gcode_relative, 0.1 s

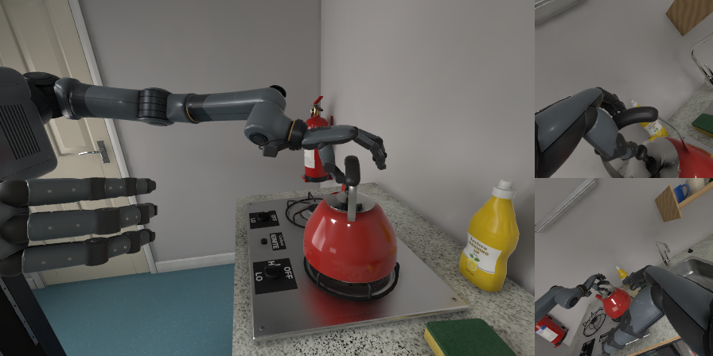R 448 -291 314, 37 87 -33, 92 -38 2, 96, tips 17 -13 122, 29 106 124, 6 107 125, -18 107 121. L 828 -83 226, 56 -18 -81, -77 25 -59, 54, tips 17 -13 123, 27 -83 124, 6 -84 125, -16 -83 121. Camera 603 -530 406, 7 93 -36, 99 -11 -7

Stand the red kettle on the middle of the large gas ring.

T1 G91 G1 X0.8 Y1.2 Z-0.6 A-0.2 B0.2 C0.0 S96.0
T1 M100 (thumb) 0.0 2.0 0.5
T1 M100 (index) 0.0 -2.0 0.5
T1 M100 (middle) 0.0 -2.5 0.0
T1 M100 (ring) 0.0 -2.5 0.0
T2 G91 G1 X-1.1 Y0.1 Z1.1 A0.0 B0.0 C0.0 S64.0
T2 M100 (thumb) -0.4 1.0 -0.1
